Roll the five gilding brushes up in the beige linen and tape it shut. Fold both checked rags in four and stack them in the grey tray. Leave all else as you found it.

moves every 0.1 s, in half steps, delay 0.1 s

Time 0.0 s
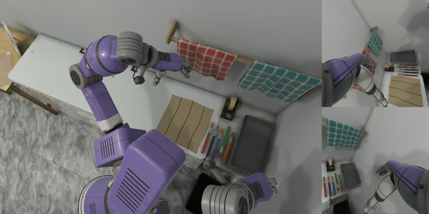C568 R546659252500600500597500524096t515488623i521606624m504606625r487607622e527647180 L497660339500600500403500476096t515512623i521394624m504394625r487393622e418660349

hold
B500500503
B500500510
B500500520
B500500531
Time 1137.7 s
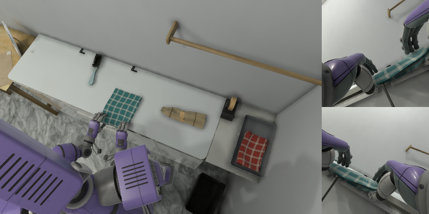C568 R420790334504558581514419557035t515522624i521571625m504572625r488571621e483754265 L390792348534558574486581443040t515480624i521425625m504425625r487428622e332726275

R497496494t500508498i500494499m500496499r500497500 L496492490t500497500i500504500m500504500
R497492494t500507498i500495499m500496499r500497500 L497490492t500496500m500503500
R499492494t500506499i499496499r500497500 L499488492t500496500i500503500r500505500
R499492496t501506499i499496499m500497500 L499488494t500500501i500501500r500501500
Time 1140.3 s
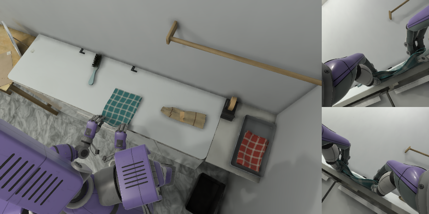C568 R420786332504558581514419557001t516542622i521557625m504558624r488555621e484754264 L389786346534558574486581443000t515462626i521445627m504447627r487452621e327723274

Rm500498500 Lt500487496i499510497m500507497
Lt501480494i499512496m500508497
Rt500507498m500498500 Lt501474492i498513495m501508496
Rt500508497m500497499r500499500
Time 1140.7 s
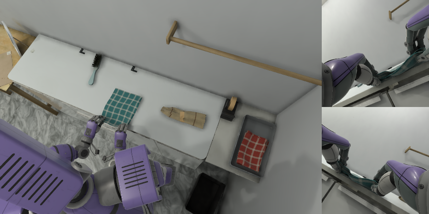C568 R420786332504558581514419557001t516541622i520557625m504557624r488554621e485754264 L389786346534558574486581443000t515463627i522448626m503449627r487453621e327723274

hold
Ri500492497
Lm500509495
hold
Lt501479493i499512496m500507496r500498501
Lt501492497i500501499m500496498r500491501
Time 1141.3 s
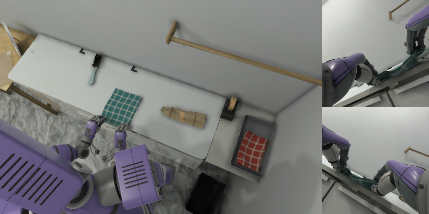C568 R420786332504558581514419557000t516541622i521557625m504556624r488553621e485754264 L389786346534558574486581443000t515462627i521447627m503449627r487453621e327723274

L500502498t500510498i500487500m501486499r500480501
L501504496500500502500t500516498i500481499m501482499r500480500
L501504496t500519498i500481499m501486499r501487499
L500504498t500511499i500489498m500490499r501491499
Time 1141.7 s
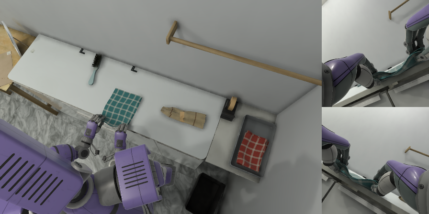C568 R420786332504558581514419557000t516541622i521557625m504556624r488553621e485754264 L390787345534558574485581443023t515472625i521434626m504434626r487433622e327723273

L500506500i500497500m500496500r500495500
L500506502
L500504502
L500504502
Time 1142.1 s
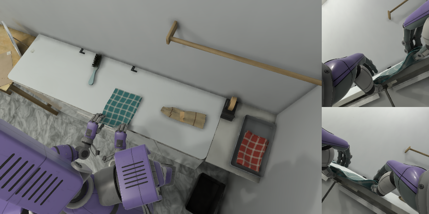C568 R420786332504558581514419557000t516541622i521557625m504556624r488553621e485754264 L390788345534558574485581443037t515479624i521427626m504428626r487427622e328724274

L502504502
L502504502
hold
hold
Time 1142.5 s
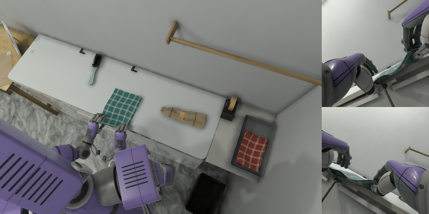C568 R420786332504558581514419557000t516541622i521557625m504556624r488553621e485754264 L390789346534558574485581443037t515479624i521427626m504428626r487427622e329724274

Lt500502501i500498500m500498500r500498500
L498502500502500500500t500504501i500496500m500496500r500496500
L498504498506500499500t500503500
L498508498508500497500
L498510498510500496500
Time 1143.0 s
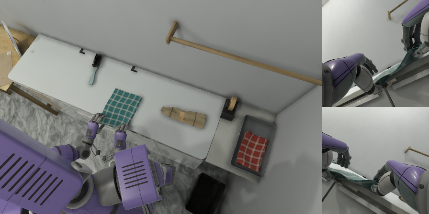C568 R420786332504558581514419557000t516541622i521557625m504556624r488553621e485754264 L390789346534557575486582445043t515482625i521424626m504424626r487424622e329725274

L498508498510500496500
L500506498510500496500
L500504500512500498500
L500504502512500498500
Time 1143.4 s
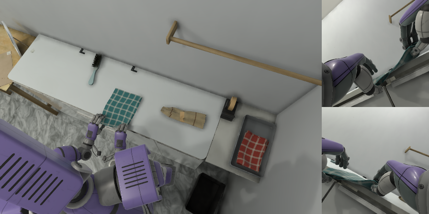C568 R420786332504558581514419557000t516541622i521557625m504556624r488553621e485754264 L389791345536550579488586450044t515483624i521423626m504424626r487423622e333729273

L501504504510500496500
L501502506510500496500
L503502506508500499500
L503502504506500499500
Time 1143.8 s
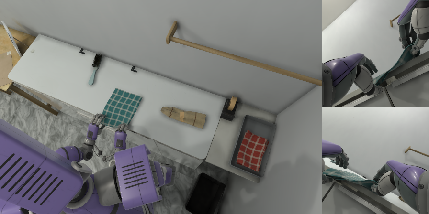C568 R420786332504558581514419557000t516541622i521557625m504556624r488553621e485754264 L389791347537543583490590458044t515483624i521423626m504424626r487423622e337732273

L502500502504500499500
hold
hold
hold
L500498498t500494500i500507499m500506499r500505500
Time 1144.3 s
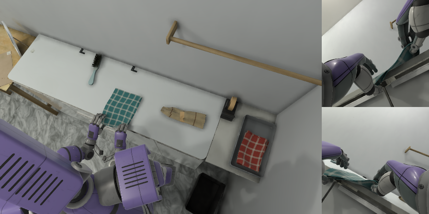C568 R420786332504558581514419557000t516541622i521557625m504556624r488553621e485754264 L390791347537540584490591461044t515483624i521423626m504424626r487423622e339733273

L499498496
L497496494i500506500m500505500r500505500
L497494492t500496500i500504500m500504500r500505500
L499492494t500496500i500503500m500504500r500504500
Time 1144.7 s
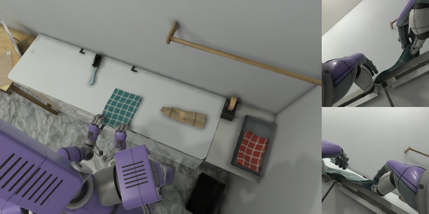C568 R420786332504558581514419557000t516541622i521557625m504556624r488553621e485754264 L389790346537540584490591461031t515477624i521431625m504430625r487430622e337733273

L501492494t500499500i500501500m500501500r500504500
L499494494t500497500i500503500m500501500r500506500
L499492494t500499500i500501500r500501500
L499492496t500496500i500502500m500501500r500503500
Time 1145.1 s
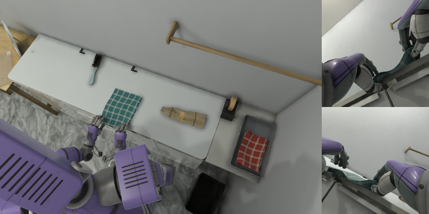C568 R420786332504558581514419557000t516541622i521557625m504556624r488553621e485754264 L389789345537540584490591461026t515474624i521434625m504432625r487435622e336732272

L502492498t500499500i500499500r500497500
L502492498
L500492498t500501500
Le499494506
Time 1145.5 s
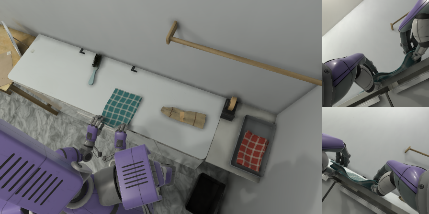C568 R420786332504558582514419557000t516541622i521557625m504556624r488553621e485754264 L389787344537540584490591461025t515473624i521433625m504433625r487433622e334730272

L500498500
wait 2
L500500500
Lt500497500i500503500m500502500r500503500
Lt500495500i500505500m500505500r500506500
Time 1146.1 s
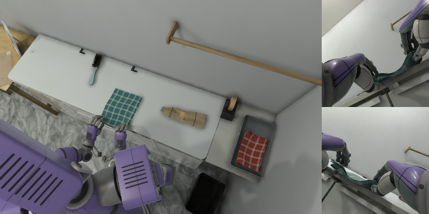C568 R420786332504558581514419557000t516541622i521557625m504556624r488553621e485754264 L389787344537540584490591461025t515473624i521433625m504433625r487433622e334730273

L500500498i500505500
L499502496t500496500i500505500m500505500r500506500
L499502496t500496500i500505500m500505500r500506500
L499502496500498500500t500496500i500505500m500505500r500506500
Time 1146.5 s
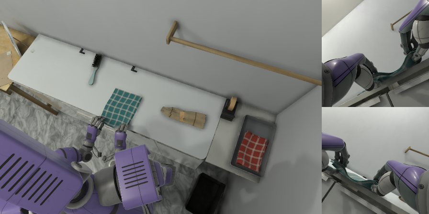C568 R420786332504558581514419557000t516541622i521557625m504556624r488553621e485754264 L389787343537540584490591461014t515468624i521439625m504439625r487440622e334730273

L499502496t500496500i500505500m500505500r500506500
Lt500496500i500506500m500505500r500506500
L500500498t500496500i500506500m500505500r500506500
Lt500495500i500506500m500505500r500506499
